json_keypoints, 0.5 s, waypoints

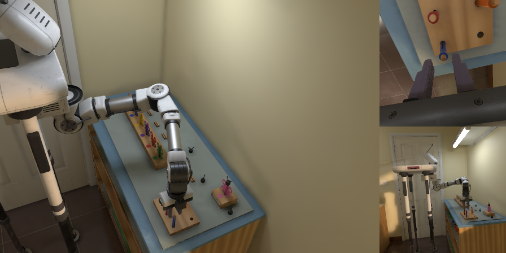R 494 -454 122, 1 0 -100, 100 -1 1, 28. Base. Camera 155 -1020 1117, 40 64 -66, 88 -46 9
{"arm": {"points": [492.5, -453.7, 241.7, 469.4, -453.9, 121.5, 517.8, -454.3, 121.9]}, "base": [0.0, 0.0, 0.000]}

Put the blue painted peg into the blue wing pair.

{"arm": {"points": [494.6, -455.0, 205.7, 471.2, -455.0, 85.5, 519.6, -455.0, 85.8]}, "base": [-0.3, -0.3, 0.000]}
